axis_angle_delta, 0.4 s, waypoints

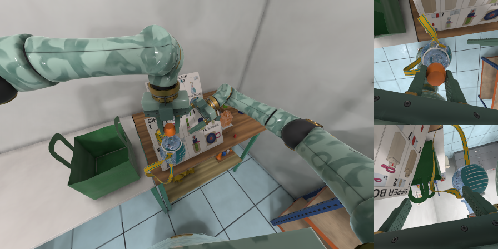R 506 -50 1088, -29 86 -41, -95 -32 0, 100. L 387 13 1178, -1 1 -100, -1 -100 -1, 35. Base. Camera 121 -9 1461, 70 -8 -71, -12 -99 0

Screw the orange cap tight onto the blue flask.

right position: 0.0 0.0 0.0; rotation: -0.62 0.33 -0.71 0.4
left position: 0.0 -0.1 0.0; rotation: -0.23 0.97 0.04 0.3; gripper: 2.6
base: -1.2 1.5 0.6
